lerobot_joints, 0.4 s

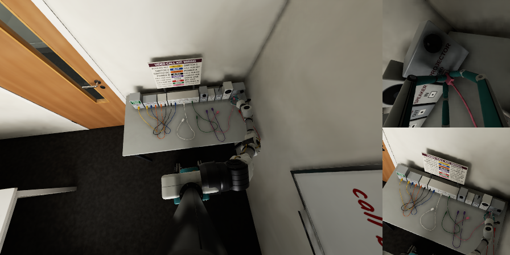R joints 26 39 -22 38 -68 20 -73, 745 -546 48, 84 2 -55, -55 0 -84, 14, tips 0 -5 195, 16 7 198, -16 7 199. Torso joints 483. Base. Camera 32 -18 1202, 36 -4 -93, -13 -99 -1
{"j1.pos": 26.0, "j2.pos": 38.9, "j3.pos": -21.8, "j4.pos": 38.2, "j5.pos": -67.8, "j6.pos": 20.0, "j7.pos": -72.9, "grip.pos": 8, "thumb_x.pos": 0.0, "thumb_y.pos": -4.9, "thumb_z.pos": 194.8, "index_x.pos": 16.5, "index_y.pos": 7.1, "index_z.pos": 198.4, "middle_x.pos": -16.2, "middle_y.pos": 7.2, "middle_z.pos": 198.6, "t1.pos": 483.0, "forward.pos": 0.0, "left.pos": 0.0, "turn_left.pos": 0.0}

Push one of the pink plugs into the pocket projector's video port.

{"j1.pos": 20.8, "j2.pos": 32.1, "j3.pos": -7.4, "j4.pos": 39.0, "j5.pos": -59.3, "j6.pos": 20.5, "j7.pos": -94.2, "grip.pos": 17, "thumb_x.pos": 0.0, "thumb_y.pos": -20.3, "thumb_z.pos": 198.2, "index_x.pos": 19.5, "index_y.pos": 11.2, "index_z.pos": 198.9, "middle_x.pos": -20.2, "middle_y.pos": 10.2, "middle_z.pos": 198.6, "t1.pos": 483.0, "forward.pos": 0.0, "left.pos": 0.0, "turn_left.pos": 0.0}
